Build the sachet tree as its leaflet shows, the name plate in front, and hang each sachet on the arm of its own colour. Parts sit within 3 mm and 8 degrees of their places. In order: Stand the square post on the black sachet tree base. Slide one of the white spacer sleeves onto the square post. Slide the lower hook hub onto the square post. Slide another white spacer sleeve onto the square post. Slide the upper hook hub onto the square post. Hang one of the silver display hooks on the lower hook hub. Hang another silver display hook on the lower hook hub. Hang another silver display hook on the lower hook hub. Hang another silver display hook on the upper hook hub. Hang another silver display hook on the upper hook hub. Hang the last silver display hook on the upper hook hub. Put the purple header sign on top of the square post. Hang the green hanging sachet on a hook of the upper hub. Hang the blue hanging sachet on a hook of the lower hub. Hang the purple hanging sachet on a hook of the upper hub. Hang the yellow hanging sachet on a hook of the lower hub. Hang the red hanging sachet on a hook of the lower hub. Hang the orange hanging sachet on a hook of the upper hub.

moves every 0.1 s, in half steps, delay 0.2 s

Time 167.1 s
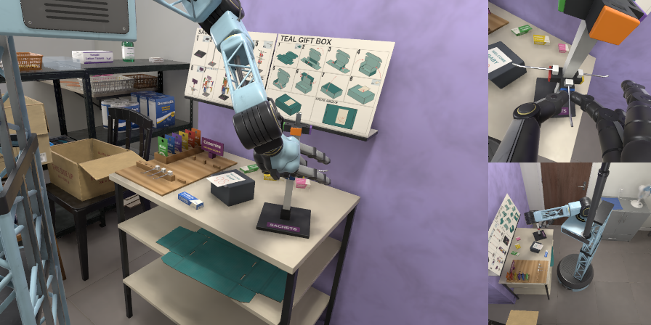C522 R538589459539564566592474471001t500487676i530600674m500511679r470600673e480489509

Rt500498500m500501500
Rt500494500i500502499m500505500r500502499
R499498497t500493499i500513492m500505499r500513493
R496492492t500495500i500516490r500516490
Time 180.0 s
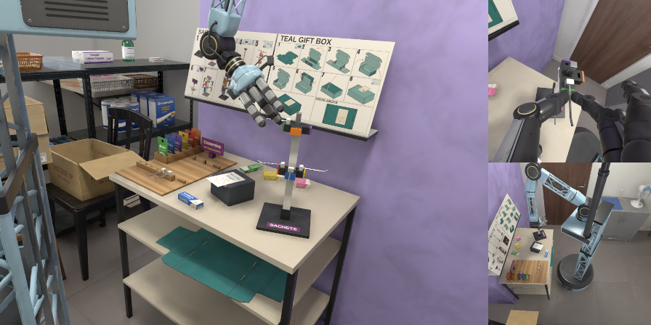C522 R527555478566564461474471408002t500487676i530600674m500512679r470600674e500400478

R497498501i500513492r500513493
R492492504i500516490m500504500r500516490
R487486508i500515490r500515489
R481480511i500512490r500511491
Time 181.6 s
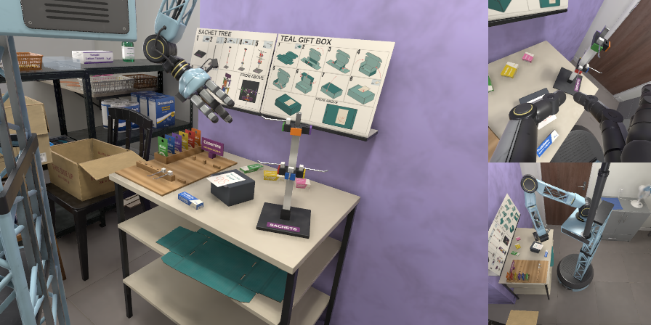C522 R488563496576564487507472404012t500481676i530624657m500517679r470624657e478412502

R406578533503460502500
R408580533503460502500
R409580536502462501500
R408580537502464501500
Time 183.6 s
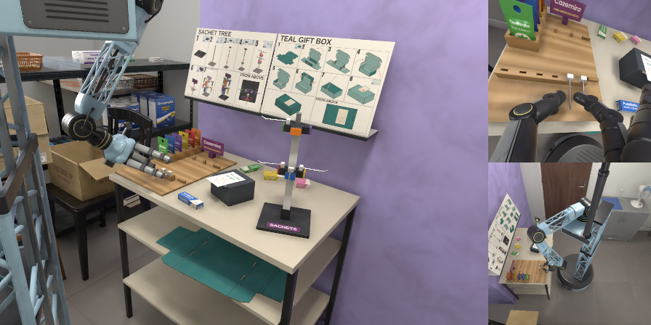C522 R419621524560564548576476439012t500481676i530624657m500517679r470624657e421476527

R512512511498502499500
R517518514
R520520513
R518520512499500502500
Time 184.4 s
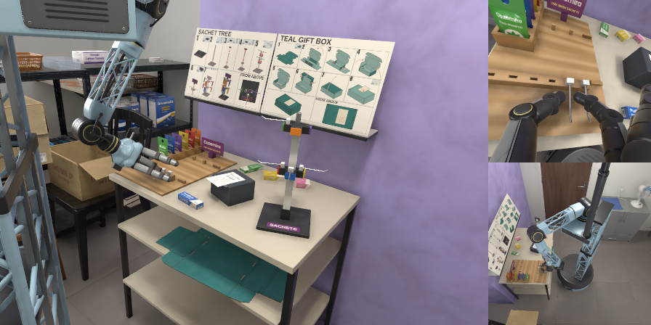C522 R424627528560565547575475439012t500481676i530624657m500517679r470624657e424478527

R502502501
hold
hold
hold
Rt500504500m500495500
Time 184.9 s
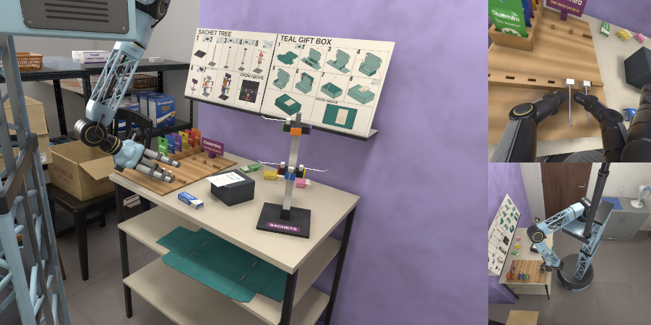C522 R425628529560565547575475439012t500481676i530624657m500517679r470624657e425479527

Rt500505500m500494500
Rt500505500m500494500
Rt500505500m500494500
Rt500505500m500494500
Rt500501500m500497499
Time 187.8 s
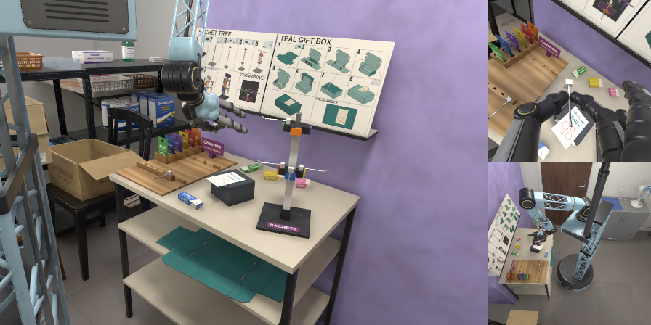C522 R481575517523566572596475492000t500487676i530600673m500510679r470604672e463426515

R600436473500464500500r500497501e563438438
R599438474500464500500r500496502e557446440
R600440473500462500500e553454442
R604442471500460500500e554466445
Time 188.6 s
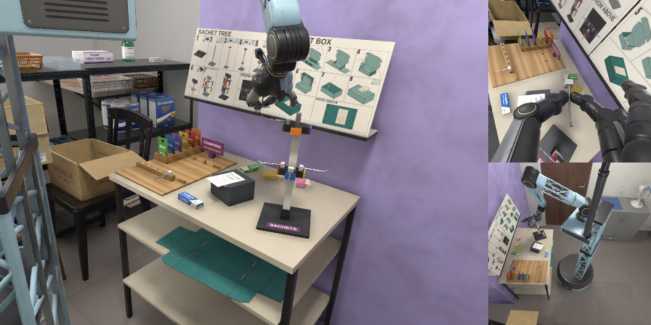C522 R520551504484567573587474542000t500487676i530600673m500510679r470600674e487404492

R620470443500440500500e575552463
R616484433500438500500e582570461
R609502426500438500500e585586458
R595518422500442500500
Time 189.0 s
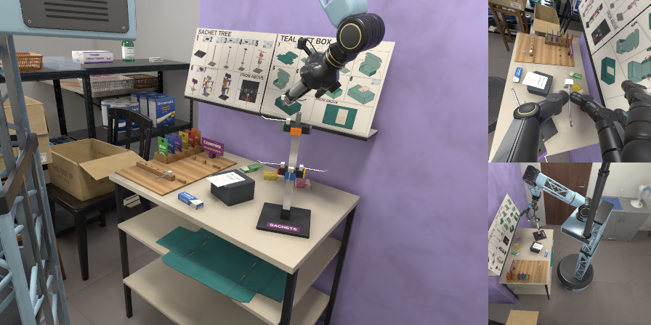C522 R543543493458567561564474573000t500487676i530600673m500510679r470600674e500409484

R581532422501450498500
R560534435501462498500
R536524457500478500500
R516512479500490500500
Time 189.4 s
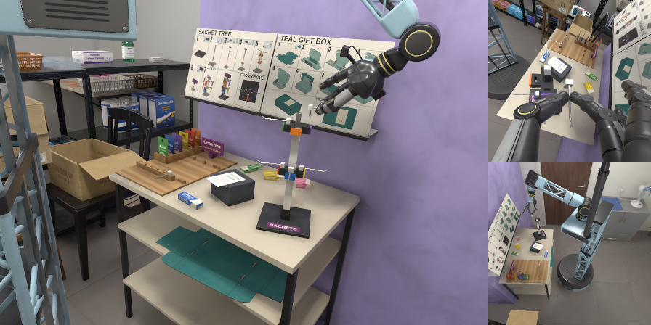C522 R561546477439568540532474591000t500487676i530600673m500510679r470600674e515426476

hold
hold
hold
hold
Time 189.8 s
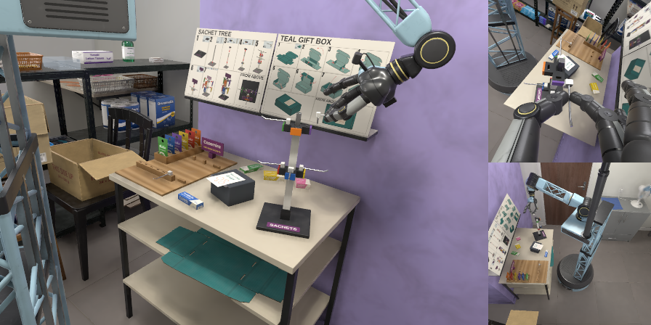C522 R565549472436568536525474593000t500487676i530600673m500510679r470600674e520433472

R497500498
R492500497
R483500493499500502500
R475500491
R471502490499502504500
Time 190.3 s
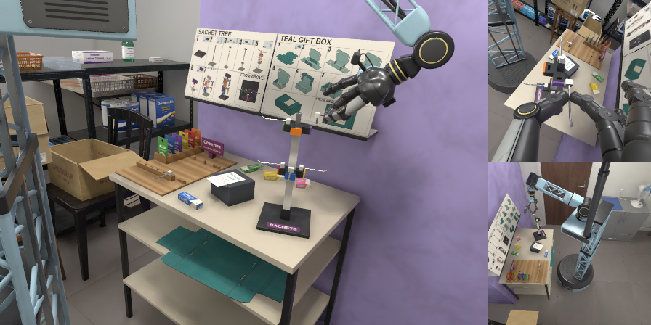C522 R564549472436568536525474593000t500487676i530600673m500510679r470600674e520432473

R472504491
R481508492
R489510495
R496510499
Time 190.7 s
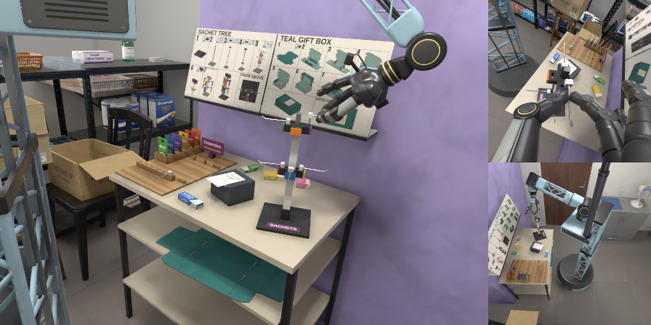C522 R558549470435566537527475593000t500487676i530600673m500510679r470600674e519431474

R498510499499500502500
R500508500
R498506499
R500502500
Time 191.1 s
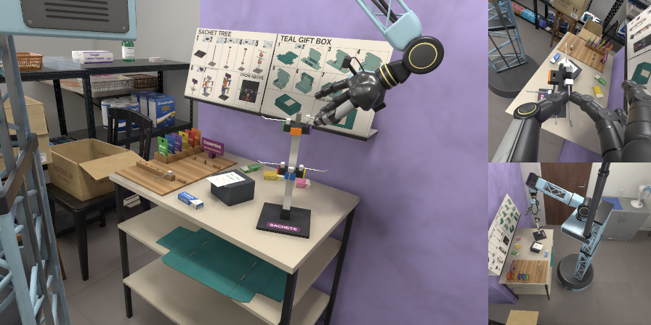C522 R557551470434566536527476593000t500487676i530600673m500510679r470600674e519432474

hold
hold
R500502500
R500506500
R500512500
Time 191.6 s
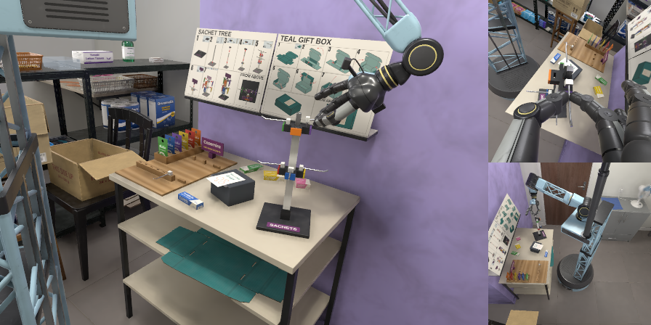C522 R557552470434566536527476593000t500487676i530600673m500510679r470600674e519432474

R500516500
R498514499
R498508499
hold
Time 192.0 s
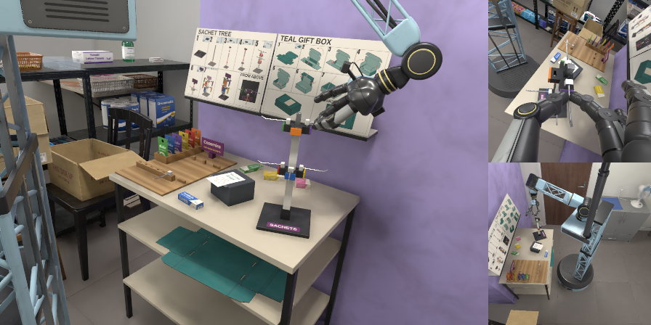C522 R557555470434566536527476593000t500487676i530600673m500510679r470600674e520434474

hold
R500500500
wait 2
Rt500503499m500496498
Rt500499500m500499500
Rm500501500
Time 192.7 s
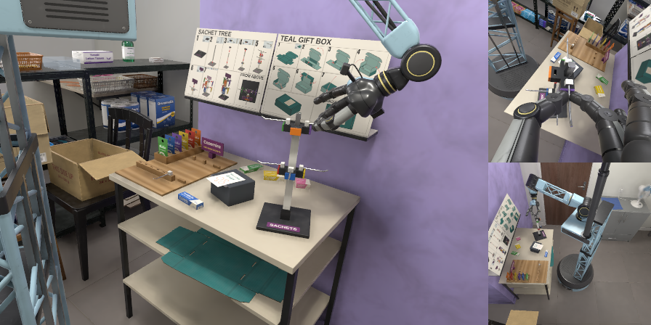C522 R557555470434566536527476593000t500487676i530600673m500510679r470600674e520435474

Rt500499500
Rt500499500m500501500
Rt500499500
Rt500495500i500502499m500505500r500502499
R503498499t500494499i500513493m500506499r500513493
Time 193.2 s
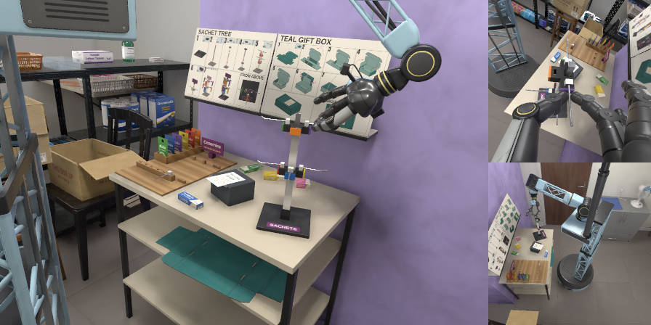C522 R557555470434566536527476593003t500485676i530600673m500512679r470600674e520435474

R508492496t500495500i500516490m500505499r500518489
R513486492t500498500i500516489r500516489
R521480487i500513490r500511491
R525472488500502500500t500501500i500509493r500508493
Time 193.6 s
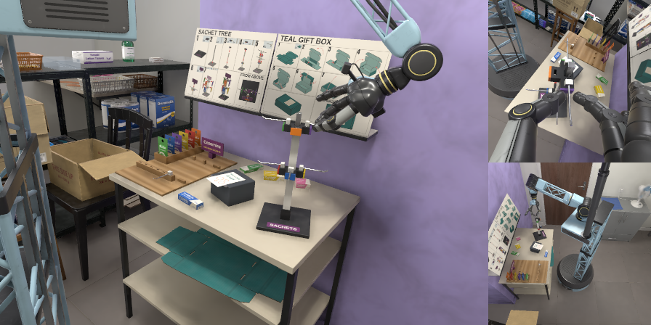C522 R558554469434566536527476593013t500480676i530613667m500517678r470614666e520435474

R525456495500512500500i500506495r500506495
R516444508500526500500
R492442531500544500500
R467450550502558501500
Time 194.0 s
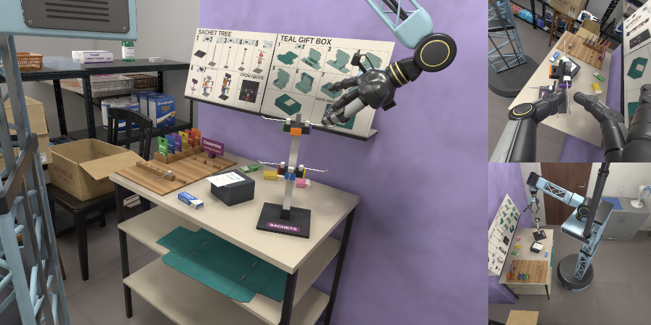C522 R563548468436566539532476592013t500481676i530623658m500517678r470624658e521432471

R441466567502566501500
R426482571502568501500
R412502571500566500500m500499500e422424542
R401516569500564500500e420436545
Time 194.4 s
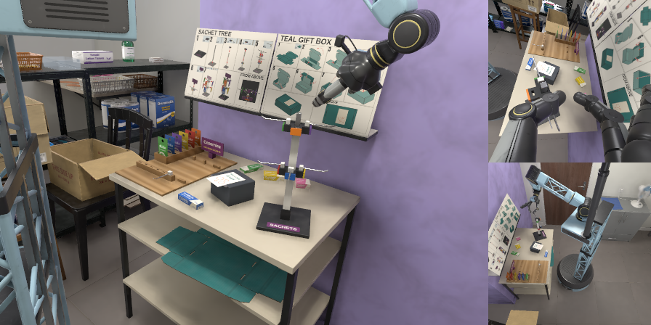C522 R556539479457566562565476572013t500481676i530624657m500517678r470624657e514416473

R391532567500560500500e423454547
R389540563500556500500e430470547
R390550557500550500500e437490552
R394554552500546500500e442506555
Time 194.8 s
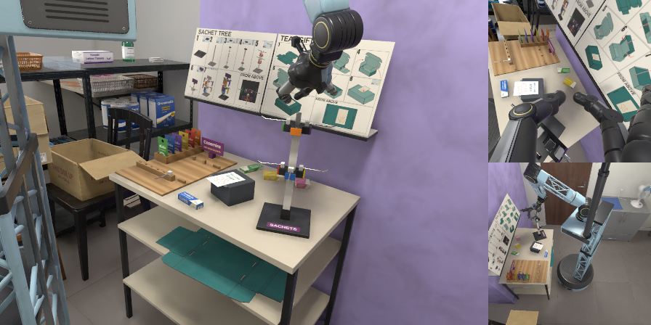C522 R537543493487565575590475537012t500481676i530624657m500517678r470624657e498403481

R395558546500540500500e447524558
R396560541500536500500e445538564
R396564537498534499500e439552570
R395568536498534499500e435564572
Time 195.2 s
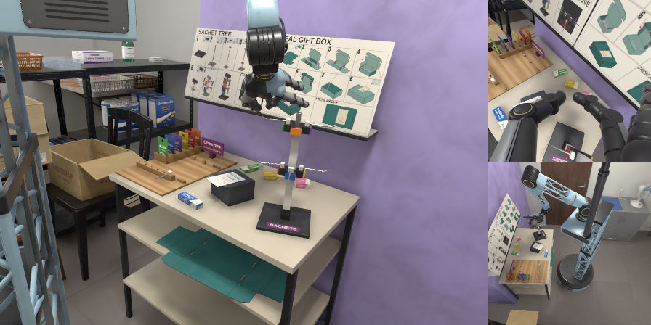C522 R516554503510565575597476508012t500481676i530624657m500516678r470624657e487403492

R394572533501532498500e433574575
R394574533501530498500e431582572
R395576528501528498500e426584568
R396576527500528500500e424584560
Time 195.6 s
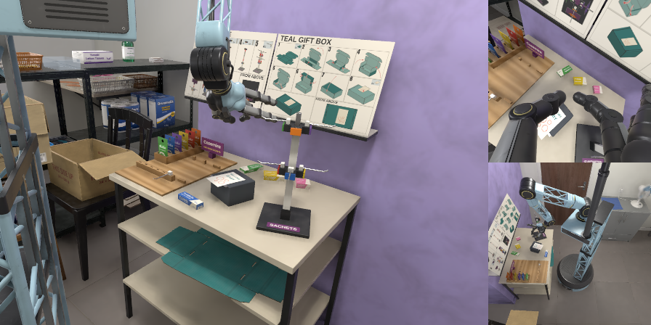C522 R495568510527565571596476485012t500481676i530624657m500516678r470624657e474415506

R394578523500526500500
R396578522501526498500
R397580518501524498500e425590541
R396580515500522500500
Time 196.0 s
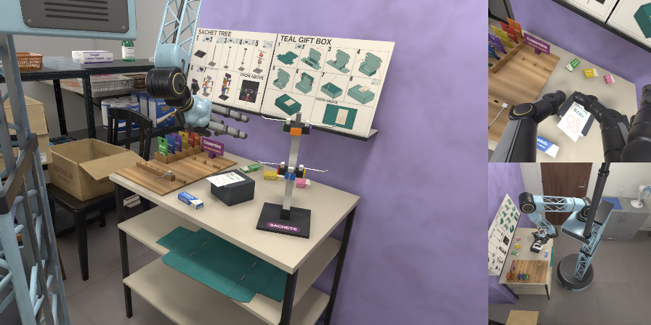C522 R475583515540565565592476468012t500481676i530624657m500516678r470624657e460432518

R395578514500520500500
R396578512500520500500
R397580511500520500500e431586517
R397580506500520500500e432584512
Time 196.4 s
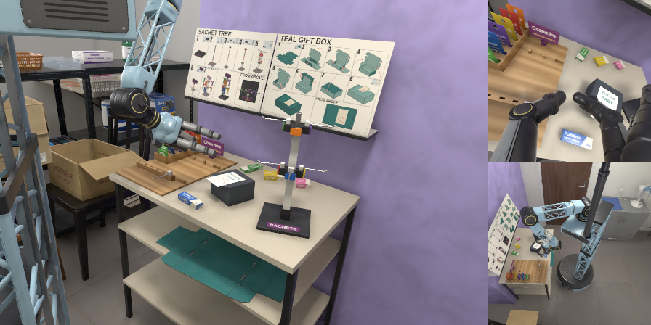C522 R454599518550564558585475454012t500481676i530624657m500516678r470624657e446450525

R400576503500518500500e433584506
R408570501500516500500e444578501
R430554501499512502500e458558498
R457534500
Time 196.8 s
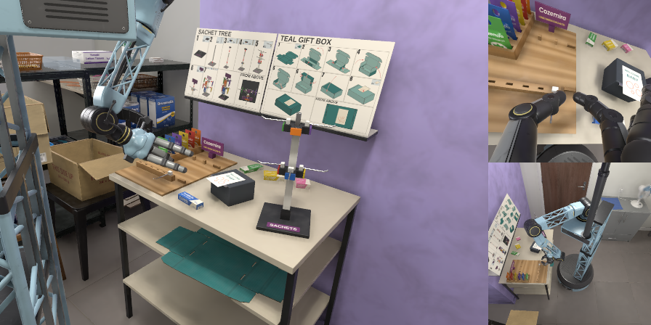C522 R434615519558564551578475442012t500481676i530624657m500516678r470624657e432468527

R481514499499502502500
hold
R498500499
hold
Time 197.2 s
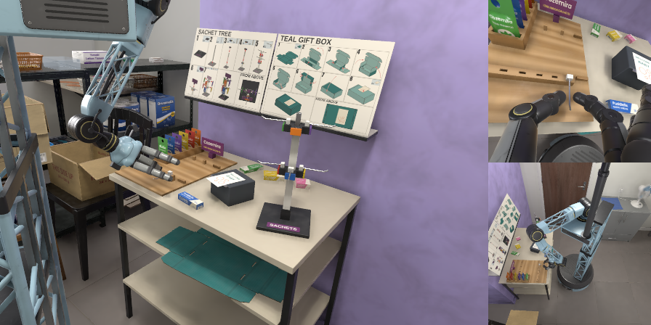C522 R426621519560564548575475439012t500481676i530624657m500516678r470624657e425476527

R500500500
hold
R503502502
R507506504
R513514509
R518520512
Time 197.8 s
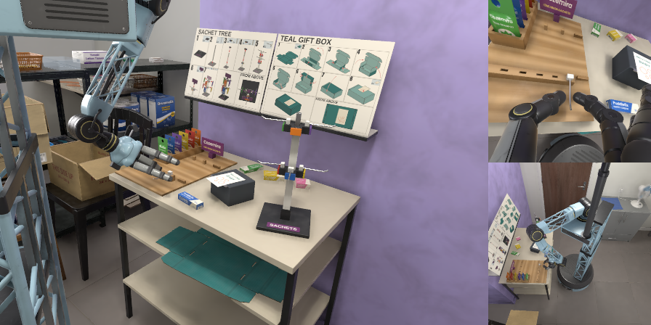C522 R426621519560565548575475439012t500481676i530624657m500516678r470624657e426476527

R520522513501500498500
R517518514
R514516512
R512512511
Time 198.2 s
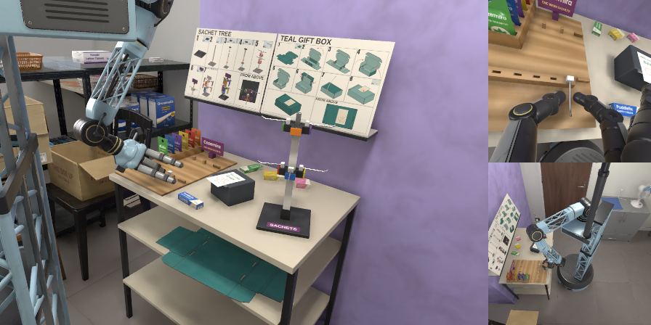C522 R429625521560564548575475439012t500481676i530624657m500516678r470624657e427479527

R508508506
R505504503
hold
hold
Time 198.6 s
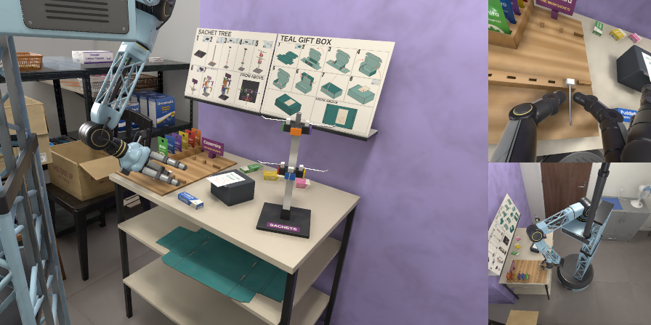C522 R432627523560564548575475439012t500481676i530624657m500516678r470624657e428480526

hold
Rt500504500m500496500
Rt500505500m500495500
Rt500505500m500495500
Rt500505500m500495500
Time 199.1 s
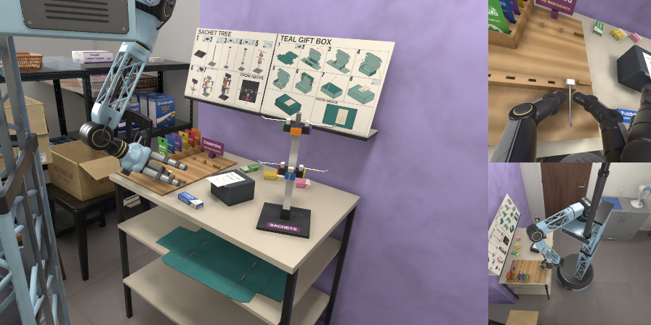C522 R432628524560564548575475439011t500482676i530624657m500516678r470624657e429480526

Rt500505500m500495500
Rt500501500m500499500
Rt500502498i500498502m500495497r500498501
Rt500504498i500493506m500492496r500493506
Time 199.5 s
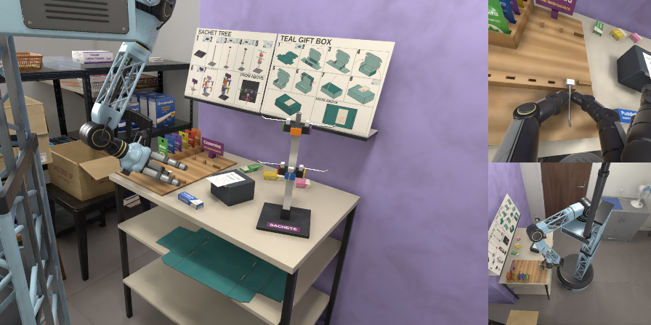C522 R432628524560564548575475439001t500487676i530624657m500511679r470624657e429480526

Rr500493506
Rt500505498i500492506r500492506
R498494499i500492506r500492506
R498488499i500492506r500492506
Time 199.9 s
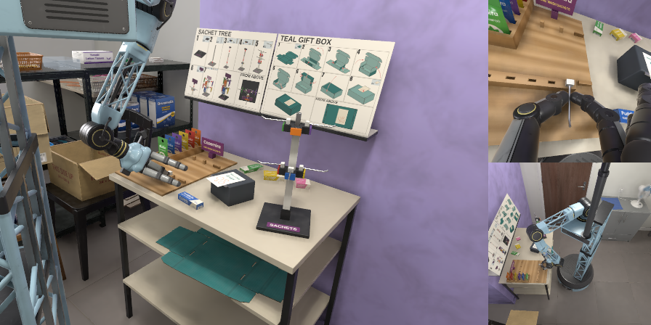C522 R432628524560564548575475439000t500487676i530619661m500510678r470619661e429480526

R500478500i500492505m500492497r500492505
R501468498i500492505r500492505
R505456496
R511446491i500493504r500493504
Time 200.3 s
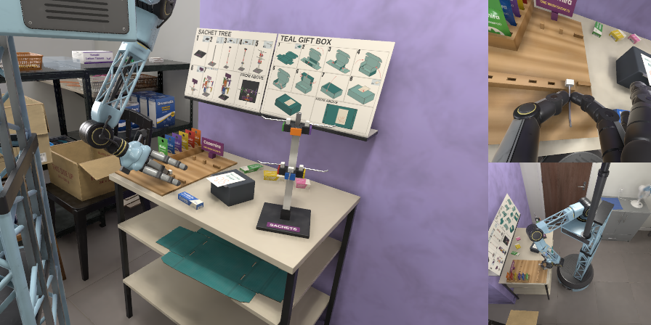C522 R432626524560564548575475439000t500487676i530610668m500510678r470610668e429478527

R530438477500498500500
R554436459498496499500e532446499
R576442440500492500500e540454498
R589452427500492500500
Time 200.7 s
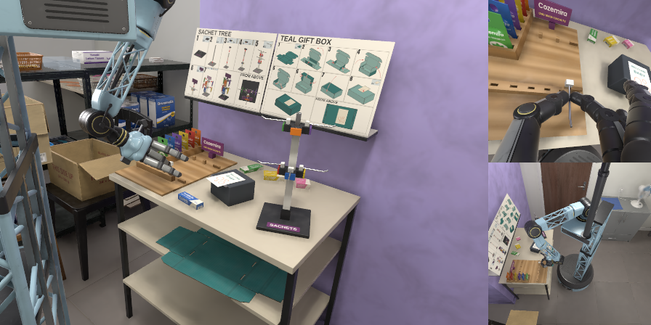C522 R434615522560564548576475440000t500487676i530602673m500510678r470602673e432469527

R594464413500490500500
R597470408498490499500
R598478404498490499500e554522488
R598484404500490500500e551532488
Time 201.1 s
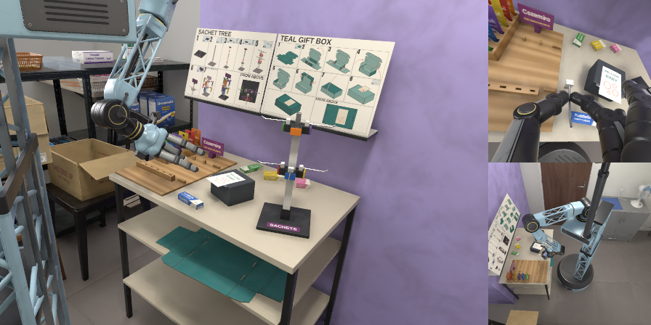C522 R451605508556565551579475444000t500487676i530601673m500510678r470601674e442462526

R593486403500490500500e550548483
R593488401498490499500e555556479
R593484401498490499500e560556475
R593484401498488499500e559562472
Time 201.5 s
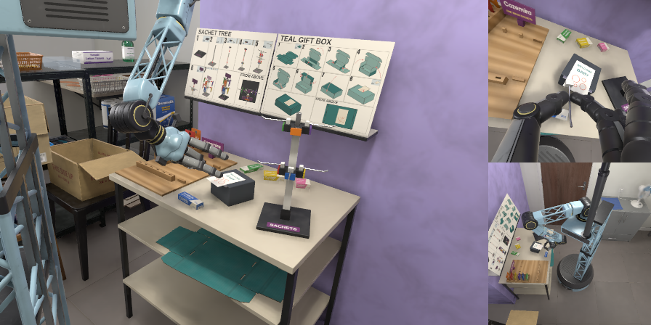C522 R470602489552566555584475451000t500487676i530601673m500510678r470600674e453468523

R593480401500488500500e562564469
R595474405501488498500e559562469
R594464409501490498500e559554465
R595456415498490499500e557544461
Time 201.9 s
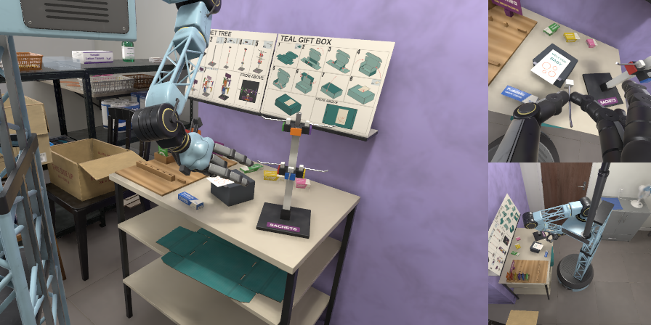C522 R488598469547566558587475459000t500487676i530601673m500510678r470600674e465480518

R597442427498490499500e554524466
R597430442499488497500e552506472
R594418457501490498500e545490479
R590406473501492498500e535470487
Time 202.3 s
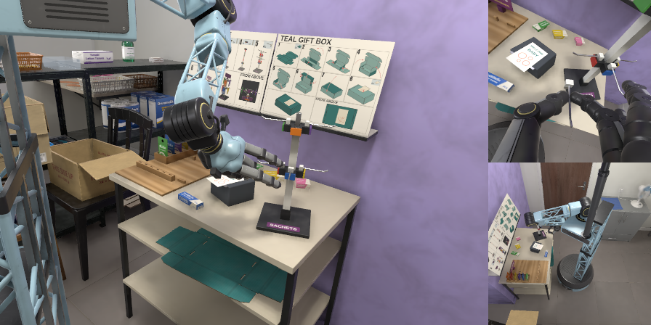C522 R507590453542567562591475466000t500487676i530601673m500510678r470600674e476488512

R586398490501492498500e524452499
R580392506499494497500e512438503
R575396514498494499500e503432509
R566400520e496432509
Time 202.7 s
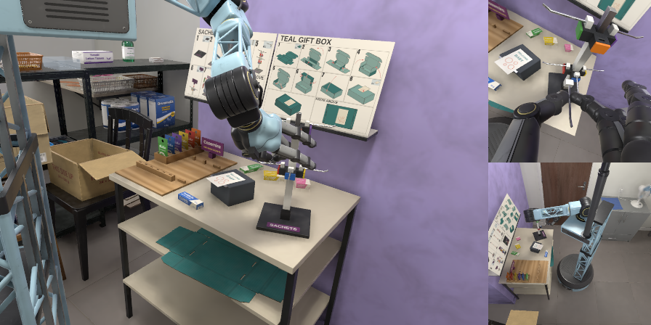C522 R525571446537567564593475472000t500487676i530601673m500510678r470600674e483483509

R550422519501498498500e500436507
R531450516e504444501
R514476507e507464497
Re505484496
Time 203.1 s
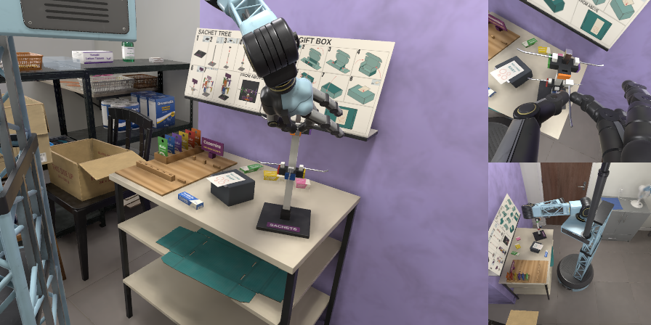C522 R538552450535568565594475476000t500487676i530601673m500510678r470600674e483470511

R500500500
hold
hold
hold
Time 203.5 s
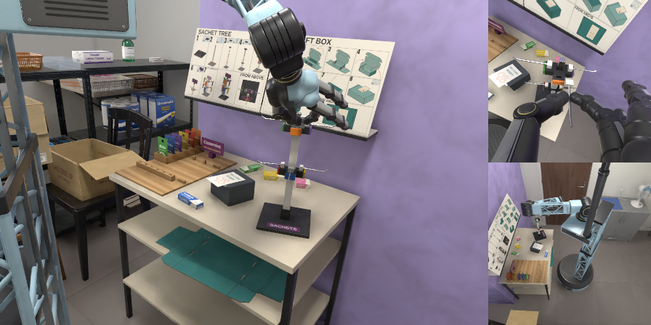C522 R540549451536567565593474475000t500487676i530601673m500510678r470600674e484465510

R501500503e505486496
R497500508502500501500e511468495
R493500517504500501500e513448492
R491502525504500501500e511434491
